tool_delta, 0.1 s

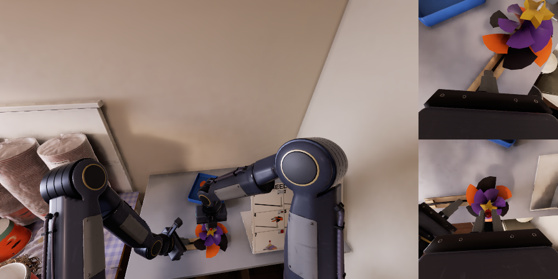R 7 654 324, 0 100 0, 99 0 12, 15. L -101 761 312, 44 82 37, 64 0 -77, 0. Base. Camera 793, 0 57 82, 100 0 0

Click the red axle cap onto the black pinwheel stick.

R500500501500500500485 L499500501500500500501 B500500500
